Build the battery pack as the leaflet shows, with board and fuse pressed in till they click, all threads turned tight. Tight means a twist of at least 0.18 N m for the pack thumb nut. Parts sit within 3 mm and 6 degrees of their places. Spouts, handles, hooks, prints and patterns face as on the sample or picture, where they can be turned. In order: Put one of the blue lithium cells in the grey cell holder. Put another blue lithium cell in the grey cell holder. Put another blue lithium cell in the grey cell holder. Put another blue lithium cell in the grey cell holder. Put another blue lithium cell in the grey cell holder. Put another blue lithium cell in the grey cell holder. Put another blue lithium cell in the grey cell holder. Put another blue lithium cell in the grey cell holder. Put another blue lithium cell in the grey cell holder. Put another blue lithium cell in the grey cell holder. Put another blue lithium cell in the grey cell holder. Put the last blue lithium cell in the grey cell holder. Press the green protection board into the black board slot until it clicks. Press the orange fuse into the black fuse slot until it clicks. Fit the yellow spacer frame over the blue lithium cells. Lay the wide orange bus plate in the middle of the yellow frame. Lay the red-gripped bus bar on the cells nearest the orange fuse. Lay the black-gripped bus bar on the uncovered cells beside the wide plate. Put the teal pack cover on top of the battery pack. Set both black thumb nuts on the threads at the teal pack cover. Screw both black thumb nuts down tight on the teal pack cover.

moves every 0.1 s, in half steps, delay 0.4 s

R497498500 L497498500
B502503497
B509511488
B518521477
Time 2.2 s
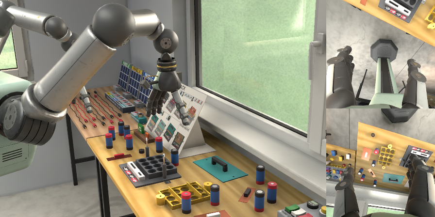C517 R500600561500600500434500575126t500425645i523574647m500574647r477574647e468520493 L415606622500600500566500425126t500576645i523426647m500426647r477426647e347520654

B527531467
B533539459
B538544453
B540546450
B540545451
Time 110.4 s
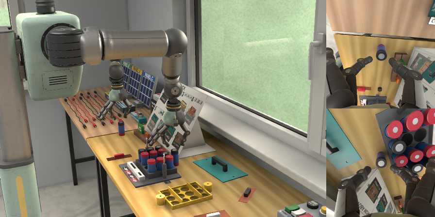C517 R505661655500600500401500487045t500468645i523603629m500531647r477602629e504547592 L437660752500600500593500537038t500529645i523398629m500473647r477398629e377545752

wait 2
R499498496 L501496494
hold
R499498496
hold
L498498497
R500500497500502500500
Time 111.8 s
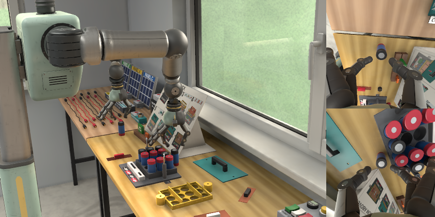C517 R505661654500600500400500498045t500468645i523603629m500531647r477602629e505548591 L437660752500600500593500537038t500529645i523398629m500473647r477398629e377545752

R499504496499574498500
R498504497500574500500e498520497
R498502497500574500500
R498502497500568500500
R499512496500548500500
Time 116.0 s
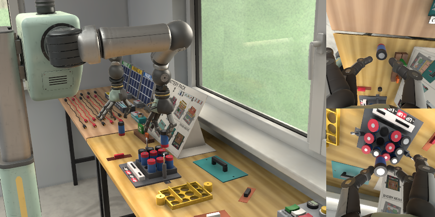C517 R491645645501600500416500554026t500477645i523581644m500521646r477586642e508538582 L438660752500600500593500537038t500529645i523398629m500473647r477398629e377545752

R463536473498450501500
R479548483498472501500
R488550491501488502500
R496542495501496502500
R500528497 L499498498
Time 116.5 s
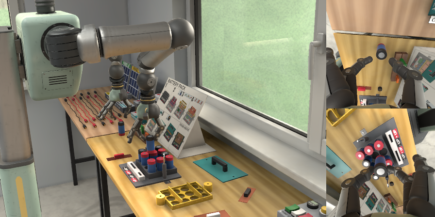C517 R478649636500600500400500493026t500477645i523580645m500521646r477586642e509539581 L437660751500600500593500537038t500529645i523398629m500473647r477398629e377545752

hold
hold
hold
R499498498
hold
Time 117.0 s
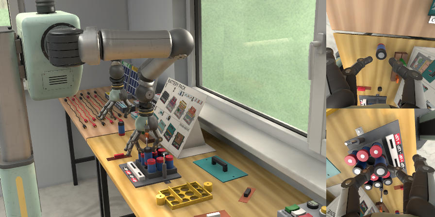C517 R477659635499600500401499487026t500477645i523580645m500521646r477586642e508546582 L438660752500600500593500537038t500529645i523398629m500473647r477398629e377545752

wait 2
R496506498 L500508497t500503500m500497500
R496516498 L502520496
R498522497 L500526497t500503500m500497500
R499526498 L502526499
R500524497 L499522498
R499518496 L498518497
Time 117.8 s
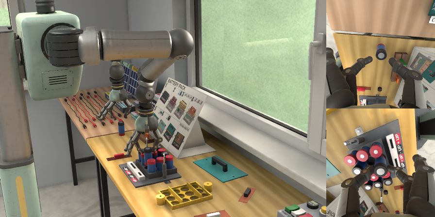C517 R476660635499600500401499487026t500477645i523580645m500521646r477586642e508547582 L438662752500600500593500537040t500530645i523398629m500472647r477398629e378546752

R498514497 L498510497
R499512498
hold
hold
R498500497t500508498i500499500m500487496 Lt500498500m500502500
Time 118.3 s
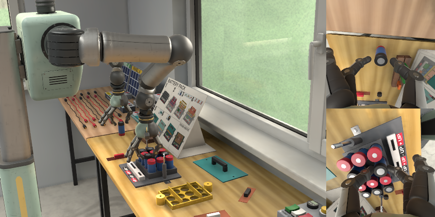C517 R476667635499600500401499487026t500477645i523580645m500521646r477586642e508552583 L438668752499600500593500537044t500532645i523398629m500470647r477398629e381548752

Rt500503499m500496499 Lt500495500m500505500
Rt500499500i500501500m500501500
Ri500501500 Lt500495500m500505500
Rt500499500m500501500 Lt500495500m500505500
Rt500499500 Lt500495500m500505500
Rt500497500m500503500 Lt500495500m500506500
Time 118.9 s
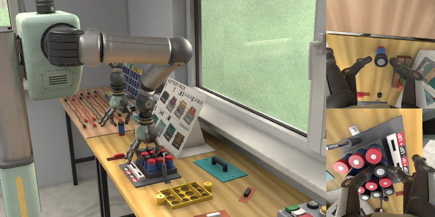C517 R476668635499600500401499487028t500476645i523579645m500522646r477586642e507552583 L438669752500600500593500537038t500529645i523398629m500473647r477398629e381548752

Rt500496500m500503500 Lt500499500m500506500
Lt500497499m500505498
Rt500498500i500508495m500502500r500506496 Lt500493498i500504504m500511496r500504504
Ri500513492r500509494 Lt500488496i500506505m500515494r500506505
Ri500514492 Li500506505m500515494
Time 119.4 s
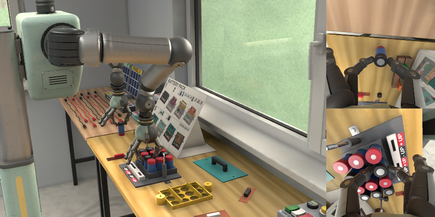C517 R476668635499600500401499487034t500473645i523580645m500525647r477586642e507552583 L438668752500600500593500537029t500524645i523398629m500478647r477398629e381548752

R500496497i500513491r500508494e497492510 L500496497t500488496i500506505m500516494r500506505
R500484497i500511492e501482504 L500486497i500506505r500506505
R499468496i500508493r500505496e503478498 L501472494i500507505r500507505
R503444485502498499500r500504496 L509456475500494500500r500506505
R513428467502496499500r500504496 L519446450500490500500
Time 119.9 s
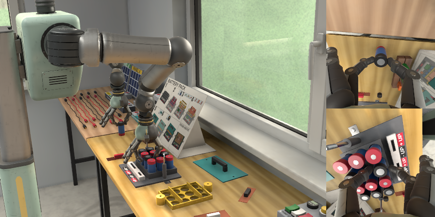C517 R476668635499600500401499487038t500472645i523594636m500527647r477595636e507552583 L438669751500600500593500537026t500523645i523404634m500480646r477404634e381548752

R528438438500490500500r500504496 L532448417500484500500i500504503r500505503
R540460408499486498500i500501499r500504496 L540456392500480500500i500505503e553486499
R546476393500484500500r500504496 L546462383500478500500
R549484388500484500500 L548464383500476500500i500501500r500503502
R550488385500484500500e495492367 L546466383498476501500i500501500r500503501
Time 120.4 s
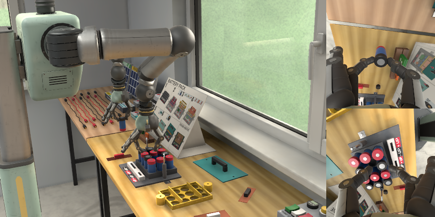C517 R479654628500600500401500483038t500472645i523602630m500527647r477598634e511541574 L442658741500600500590500544026t500523645i523411640m500480646r477411640e381546752

R548488386500484500500e484498365 L546466383498476501500i500502501
R541492394499486498500e475508377 L546466383500476500500i500504502
R537498410499488498500r500504497e470518394 L543466383500476500500i500504502r500503501
R524508440500492500500 L544466384498476501500r500505502
R512512470500496500500e490508475 L547464385498476501500e614472439
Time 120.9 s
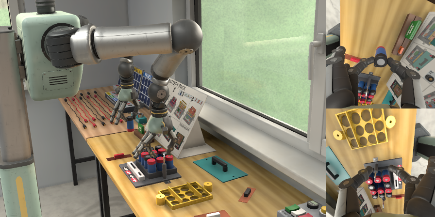C517 R493649598500600501405500469038t500472645i523602629m500527647r477597634e511536539 L456649710500600500578500562026t500523645i523416642m500480646r477417643e403544749

R504508489499498498500r500504496e500506497 L547466385500476500500i500502501e613460427
L545468386499476498500e604454416
Rr500504497 L544468384499476498500e594466409
R496498501500500500500 L544464387500478500500e583472408
L541468387498478501500e572468403
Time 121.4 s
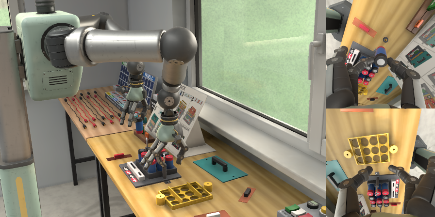C517 R499651584500600501407501462038t500472645i523602629m500527647r477600632e506538522 L469640678500600500562500578026t500523645i523419644m500480646r477422645e433538734

R498498501r500501499 L540474392499478498500e562474401
L532500417499482498500e545502421
L521524443499488498500
L511544471
L504552489500498500500
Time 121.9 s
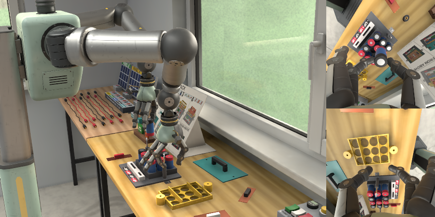C517 R499651584500600500407500462038t500472645i523602629m500527647r477603629e506539522 L482632647500600500544500590026t500523645i523420645m500480646r477422645e456529708

L500558497
L497558500
R497498500 L497558500499500498500e502550496
L497554502e500548497
L497546502
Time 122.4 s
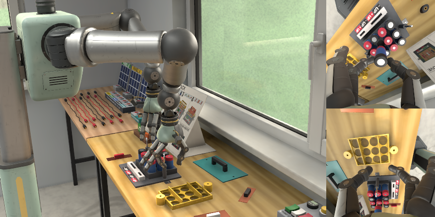C517 R499651584500600500407500462038t500472645i523602629m500527647r477602629e506539522 L486644639499600501539500592026t500523645i523421645m500480646r477422645e461538699

L498534501
L497518500
L498504501
hold
hold
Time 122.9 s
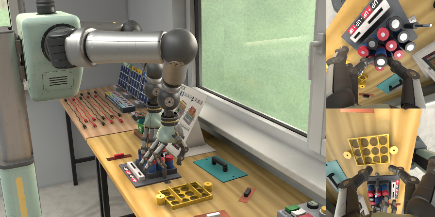C517 R499651584500600500407501462038t500472645i523602629m500527647r477602629e506539522 L485658639500600500539500592026t500523645i523421645m500480646r477422645e462549697

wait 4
L497498502
R495498504 L495498504
R497498505 L495498504
hold
hold
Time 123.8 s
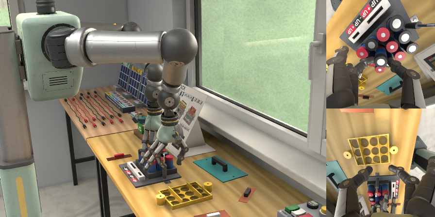C517 R499651584500600500407500462038t500472645i523602629m500527647r477602629e506539522 L486659639500600500539500592026t500523645i523421645m500480646r477422645e462549697

hold
L498510501
L497522502
L496526501
L496524501
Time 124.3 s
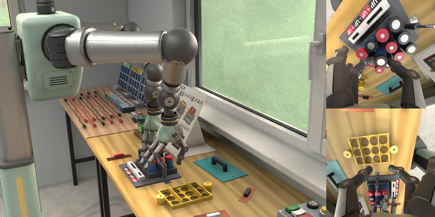C517 R499651585500600500407500462038t500472645i523602629m500527647r477602629e506539523 L485659639500600500539500592026t500523645i523421645m500480646r477422645e461549698

L498520501
L498516501
L498508501
hold
hold
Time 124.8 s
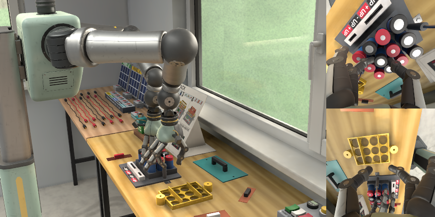C517 R499651585500600500407500462038t500472645i523602629m500527647r477602629e506539523 L485665639500600500539500592026t500523645i523421645m500480646r477422645e461554697

L498498501
hold
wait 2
L498498501500500500500
hold
hold
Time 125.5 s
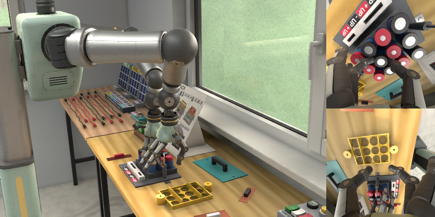C517 R499651585500600500407500462038t500472645i523602629m500527647r477602629e506539523 L485666639500600500539500592026t500523645i523421645m500480646r477422645e461554697

hold
Lt500492498i500501500m500511497
Lt500498499i500501500m500503499
Lt500501500i500499500m500499500
Li500499500
Lt500501500
Lt500501500m500499500
Lt500504500m500497500
Lt500505500m500496500
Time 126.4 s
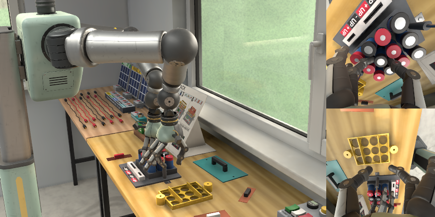C517 R499651585500600500407500462038t500472645i523602629m500527647r477602629e506539523 L485666639500600500539501592029t500525645i523420645m500478647r477422645e461554697

Lm500495500
L496500501t500504500
Lm500496500
hold
L497498500t500502500m500496500
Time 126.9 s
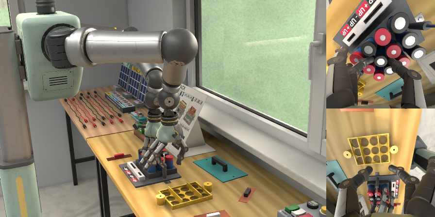C517 R499651585500600500407500462038t500472645i523602629m500527647r477602629e506539523 L485666639500600500539500592034t500528645i523420645m500476647r477422645e461554697

L496488501
L497472502
L496446508502498499500t500499500m500499500
L492428519500496500500i500497499m500501500r500497499
L488434543500490500500t500498500i500488493r500488493
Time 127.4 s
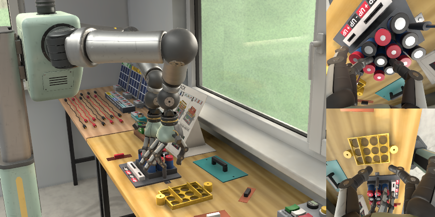C517 R499651585500600500407500462038t500472645i523602629m500527647r477602629e506539523 L485666639500600500539500592039t500530645i523420645m500474646r477422645e461554697

L483454572500484500500i500484490r500486492
L480480597500480500500i500486490r500486492e456478577
L478498611500476500500i500488491r500489493e444486584
L476506618500474500500i500492493r500491493e438496584
R497498500 L476508618500474500500i500494495r500492494e430498580
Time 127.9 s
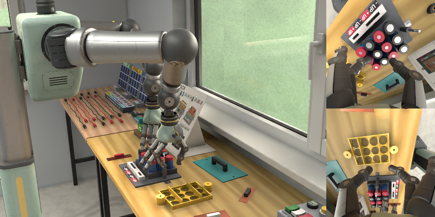C517 R499651585500600500407501462038t500472645i523602629m500527647r477602629e506539523 L484651646500600500534500594039t500530645i523414642m500473646r477416642e457544708

L476506618500474500500r500494495
L474506617500474500500
L474506617500474500500
L476506615500474500500r500497497
L477506617500474500500r500496496e429494543
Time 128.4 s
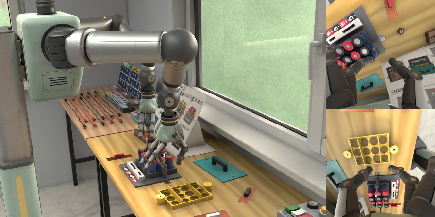C517 R499651585500600500407500462038t500472645i523602629m500527647r477602629e506539523 L478651677500600500511500599038t500529645i523399630m500473646r477399631e438542730

L477506617503474500500r500496496
L477506617503474500500r500496496
L476506615500474500500
L476508615500474500500
L477512610500476500500e461504512
